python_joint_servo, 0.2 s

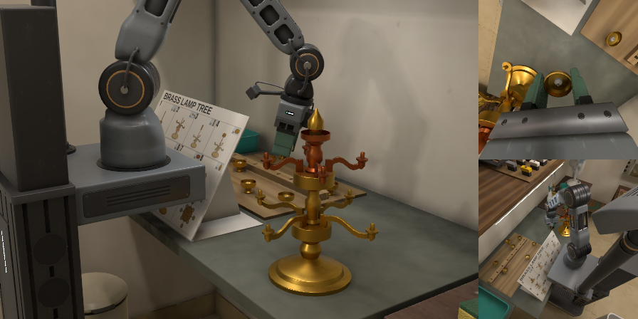R joints 34 17 124 4 51 12, 337 -172 207, -15 16 -98, 75 66 0, 40. Torso joints 575. Base. Camera -419 -1151 533, 53 80 -28, 84 -55 1
arm.servo_j([0.587, 0.292, 2.167, 0.072, 0.898, 0.215])
arm.gripper.move(0.040)
torso.move(0.575)
base.move(0.000, 0.000, 0.000)

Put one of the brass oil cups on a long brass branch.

arm.servo_j([0.776, 0.226, 2.256, 0.037, 0.874, 0.195])
arm.gripper.move(0.030)
